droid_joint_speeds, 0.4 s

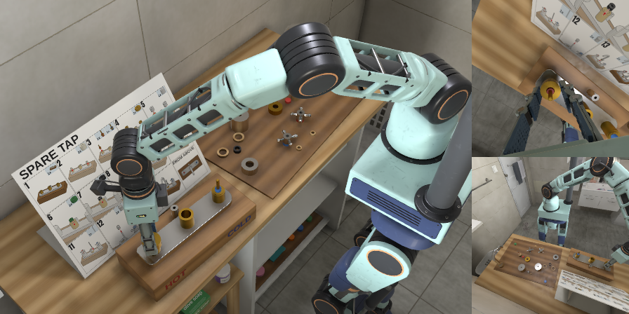R joints -67 54 -22 77 22 53 -5, 385 486 126, 0 1 -100, 71 -70 0, 41. Torso joints 445. Base. Camera -144 858 1126, 40 -51 -76, -79 -61 -1

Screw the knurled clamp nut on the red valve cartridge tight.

[-0.27, 0.12, -0.48, 0.00, 0.47, 0.12, 1.90, 0.79, 0.000, 0.000, 0.000, 0.000]
